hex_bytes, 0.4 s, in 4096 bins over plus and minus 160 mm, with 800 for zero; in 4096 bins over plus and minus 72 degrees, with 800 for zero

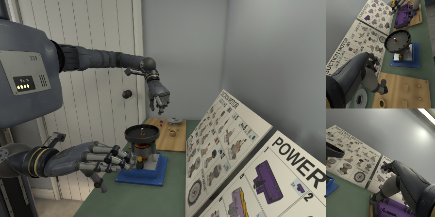R -110 246 313, 77 64 2, 64 -76 -11, 96, tips 15 -12 123, 21 106 124, 4 106 125, -13 107 122, -28 104 102. L -31 206 656, 0 100 -2, -47 2 88, 33, tips 15 -14 111, 15 -81 113, 6 -43 74, -10 -40 66, -21 -39 60. Base. Camera 372, 0 28 96, 100 1 0

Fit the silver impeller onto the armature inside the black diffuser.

8008008008008008000008008008008008008008008008008008008008008008004CFAE697B7FA7F7717A837FE80E7AF80181F78280D800802800800800800800800800800800
